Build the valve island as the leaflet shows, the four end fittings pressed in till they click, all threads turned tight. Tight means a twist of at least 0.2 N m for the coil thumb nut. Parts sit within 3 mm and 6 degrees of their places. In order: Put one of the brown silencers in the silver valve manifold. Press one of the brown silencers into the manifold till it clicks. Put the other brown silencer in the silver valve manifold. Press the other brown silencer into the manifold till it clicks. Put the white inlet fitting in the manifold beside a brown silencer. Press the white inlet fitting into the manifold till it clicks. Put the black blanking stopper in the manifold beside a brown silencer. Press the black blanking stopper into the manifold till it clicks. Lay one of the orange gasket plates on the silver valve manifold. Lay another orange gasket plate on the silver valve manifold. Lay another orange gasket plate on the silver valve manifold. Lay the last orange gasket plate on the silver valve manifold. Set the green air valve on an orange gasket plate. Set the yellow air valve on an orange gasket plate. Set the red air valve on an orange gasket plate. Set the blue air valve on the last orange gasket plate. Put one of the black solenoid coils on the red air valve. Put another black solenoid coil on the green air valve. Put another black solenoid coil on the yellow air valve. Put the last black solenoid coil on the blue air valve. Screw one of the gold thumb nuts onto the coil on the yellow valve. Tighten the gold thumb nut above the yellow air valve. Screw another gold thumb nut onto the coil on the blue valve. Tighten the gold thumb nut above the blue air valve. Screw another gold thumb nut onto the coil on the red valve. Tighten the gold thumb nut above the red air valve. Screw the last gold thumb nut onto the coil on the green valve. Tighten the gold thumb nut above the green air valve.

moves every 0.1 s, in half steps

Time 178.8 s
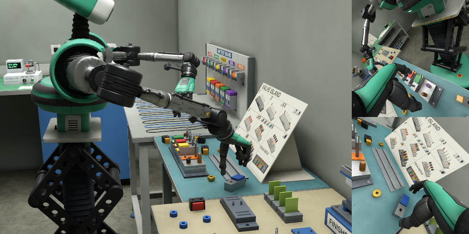C514 R544625579502600502572497569082t515498624i524596625m507595625r490540566l479539559e466545512 L503601679501600499526501597083t515502624i524405626m506404625r490460566l478461560e444552749

L488460577500410500500e381470548
L490460576500410500500e386474535
L490460576500410502500e388478525
L488462575500410502500
L488460575500410502500
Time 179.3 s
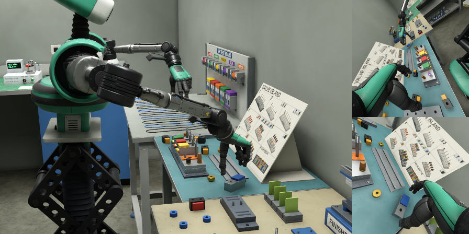C514 R544625579502600502572497569082t515498624i524596625m507595625r490540566l479539559e466545512 L501593696501600499457501590083t515502624i524405626m506404625r490460566l478461560e416546757

L488460575500412500500
L488462573500414500500
L489462569500416500500
L492468558500428502500
L495476544500446502500
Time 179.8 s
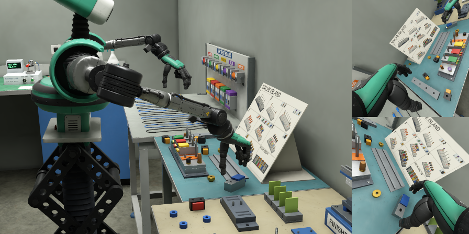C514 R544625579502600502572497569082t515498624i524596625m507595625r490540566l479539559e466545512 L498583714501600500407501537083t515502624i524405626m506404625r490460566l478461560e398544757

L498486526500468500500
L499494512500486500500
hold
hold
hold
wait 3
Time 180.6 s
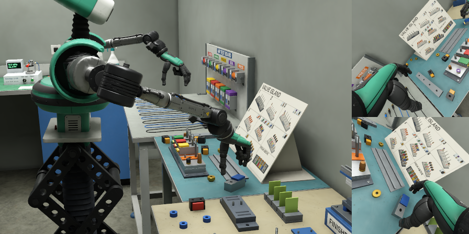C514 R544625579502600502572497569082t515498624i524596625m507595625r490540566l479539559e466545512 L498581719500600500402500518083t515502624i524405626m506404625r490460566l478461560e396544756

R503516503500500502500
R507532508501498504500
R507542508
R505542503500498502500
R500536500
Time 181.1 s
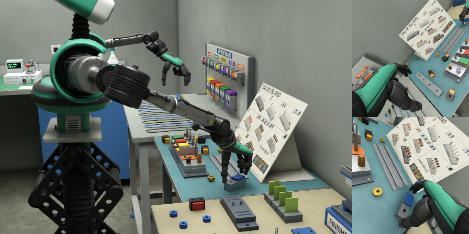C514 R545633580500600502571499570082t515498624i524596625m507595625r490540566l479539559e470546514 L498581719500600500402500518083t515502624i524405626m506404625r490460566l478461560e396544756

R500524500
R498512500
hold
R500500500
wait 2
Rt500505500i500495500m500495500
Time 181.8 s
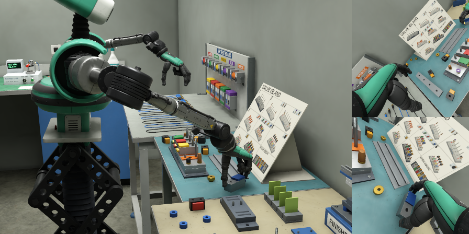C514 R545636580500600502571498570082t515498624i524596625m507595625r490540566l479539559e471547515 L498581719500600500402500518083t515502624i524405626m506404625r490460566l478461560e396544756

hold
Rt500505500i500495500m500495500
Rt500505500i500495500m500495500
Rt500505500i500495500m500495500
Rt499500500i500495500m500499500
Rt500507500i500497500m500497499
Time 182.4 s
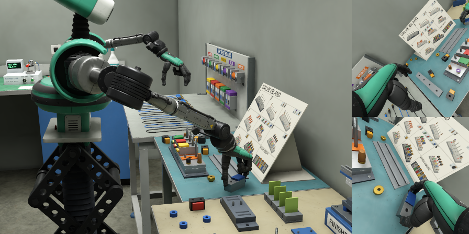C514 R545636581500600502571498570070t515503624i524588625m507588625r490540566l479539559e471547515 L498581719500600500402500518083t515502624i524405626m506404625r490460566l478461560e396544756

Rt501520499i499492500m500492499r500500498l500500498
Rt502533497i499487500m499486498r500500497
Rt502534496i499484500m499485498l501500497
R500488500t502534495i499482499m499483497r500500497
R500468502m500482497r500500497l501501498
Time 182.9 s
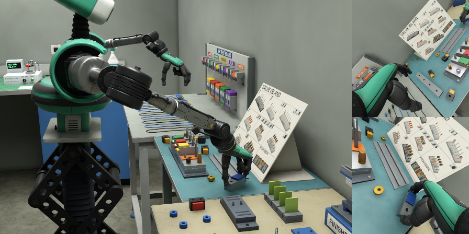C514 R545635580500600502571499570066t515507625i524588626m506588625r490540562l479539556e471547515 L498581719500600500402500518083t515502624i524405626m506404625r490460566l478461560e396544756

R494450509500488500500l500500498
R483442521500466500500r500500497l500500498
R472448535500444500500
R468460544500432500500r500501497l500501498
R465472548502426500500
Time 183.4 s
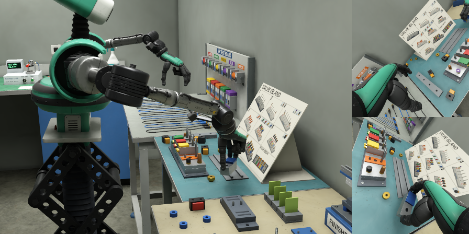C514 R540623588500600502539499592066t515506625i524587626m506587625r491540558l479540553e470546514 L498581719500600500402500518083t515502624i524405626m506404625r490460566l478461560e396544756

R465474548502424500500
R464474545502426500500r499501499l500501498
R463472547500426500500e543496536
R465474548500426500500e547492541
R465472548500426500500r500501499e548494545
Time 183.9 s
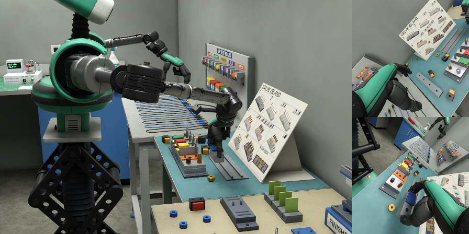C514 R531616599499600502476498597066t515507625i524587626m506587625r490541557l478541551e479546522 L498581719500600500402500518083t515502624i524405626m506404625r490460566l478461560e396544756

R466476546500426500500e547498549
R466474546500426500500e546496553
R465474548500426502500e548494561
R463474547500428502500e542494560
R465472548502428500500e540490564
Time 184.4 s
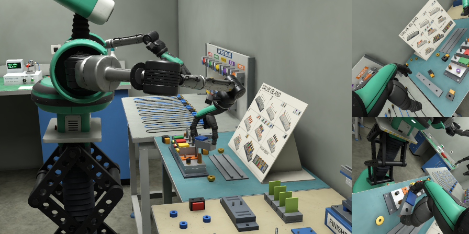C514 R523611610498600501427497568066t515507625i524587626m506587625r490542556l478541551e491545535 L498581719500600500402500518083t515502624i524405626m506404625r490460566l478461560e396544756

R466474546502426500500
R466474546500426500500
R464474545500428502500
R464474545500430502500e526486571
R466478544500434500500e522484570
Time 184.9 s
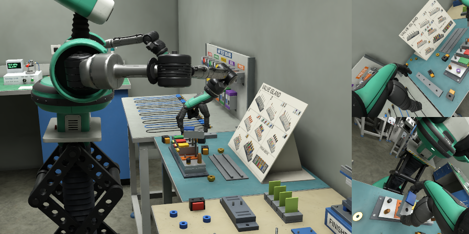C514 R513604622496600500400496505066t515507625i524587626m506587625r490542556l478541551e499543552 L498581719500600500402500518083t515502624i524405626m506404625r490460566l478461560e396544756

R474488535500444500500e516490561
R483502523500462500500
R489510512500480500500
hold
R498502500500498500500
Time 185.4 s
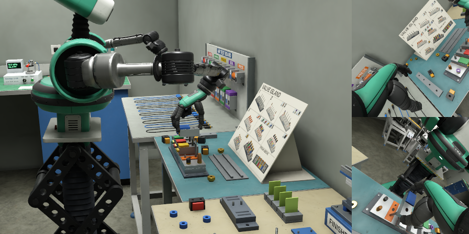C514 R510604626497600500402497481066t515507625i524587626m506587625r490542556l478541551e502542562 L498581719500600500402500518083t515502624i524405626m506404625r490460566l478461560e396544756

hold
R500498500
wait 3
R505502497500500498500
R509506494501502496500
R507510495
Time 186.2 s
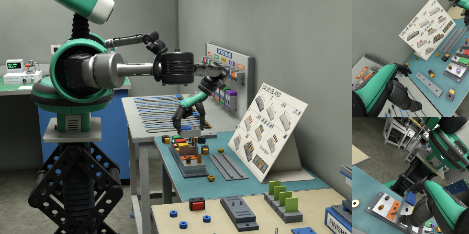C514 R511605626498600500402498481066t515506625i524587626m506587625r490542556l478541551e502542561 L498581719500600500402500518083t515502624i524405626m506404625r490460566l478461560e396544756

R503512497
R500514500
R500514500498500500500
R495518503495500495500
R493520505494500489500
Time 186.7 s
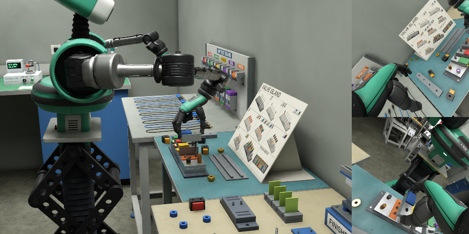C514 R511610626500600498402500482066t515507625i524587626m506587625r490542556l478541551e502544562 L498581719500600500402500518083t515502624i524405626m506404625r490460566l478461560e396544756

R493522505496500491500
R496522501
R502524498503500505500e501510504
R505526495506500509500
R505532495506500509500
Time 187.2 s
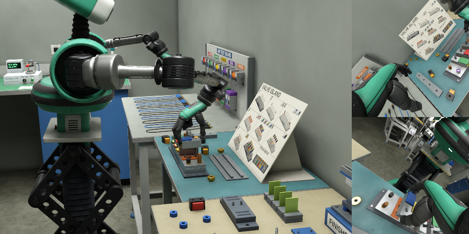C514 R511615626501600498402500482066t516506625i524587625m506587625r490542556l478541551e502546563 L498581719500600500402500518083t515502624i524405626m506404625r490460566l478461560e396544756

R503538497
R500536500
R500532500
R500526500
R500522500
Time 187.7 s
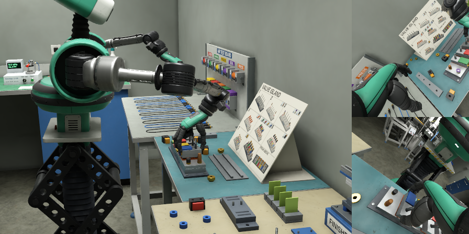C514 R511624626498600500402498482066t516506625i524587625m506587625r490542556l478541551e502551564 L498581719500600500402500518083t515502624i524405626m506404625r490460566l478461560e396544756

R500512500
R500504500
hold
hold
Rt500518499i499492500m500492499 L495518493500512500500t500494500i500505500m500506500
Rt499500500i500500501m500499500 L491540486500528500500t500488500i500510500m500512500
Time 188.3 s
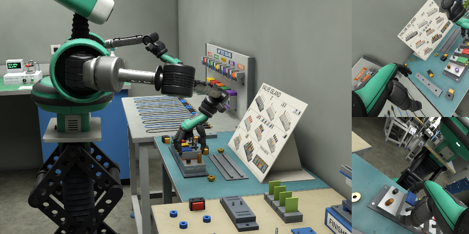C514 R511625626498600500402498481067t515505625i524587625m507587625r490542556l478541551e502552564 L497583718500600500403500523076t515499624i524407626m506408625r490460566l478461560e396544756

Rt500499500i500501500m500501500 L483566476500546500500t500488500i500511500m500512500
Rt500499500i500501500m500501500 L480580469500560500500t500493500i500502500m500503500
Rt500499500i500502500m500502500 L475594462500568500500t501475497i499511499m500511498r500500498l501499498
R500496500t500498500i500503500m500503500 L475598462500572500500t500499500i500501500m500501500r500500501l501500500
R500478500t500494500i500506500m500508500r500500503l500500502e501482496 L473600462502574500500t501483498i499511499m500510499r500500499l501499499
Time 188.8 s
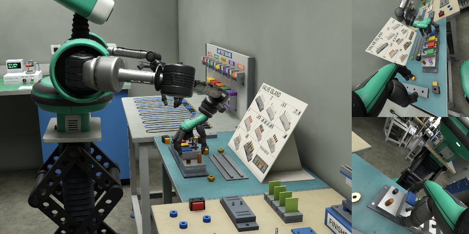C514 R511625626498600500402498482074t515502624i524591626m507591625r490542556l478541551e502552564 L492605710500600500428500570046t516480624i523419625m506420625r490460565l479461559e397545756

R501456496500504500500t500495500r500499504l500499503e502472492 L475598462502572500500t499511501i500497500m500496501r500500501l500500501
R503440484500522500500t500497500m500504500r500498508l501498506 L477592464500566500500
R507434469500546500500r500499506l500499504 L480582471500556500500
R512442452500570500500m500499500l500500503 L486564481500538500500
R515452442500582500500r500500502l500500502e463480396 L494544489500518500500t500502500
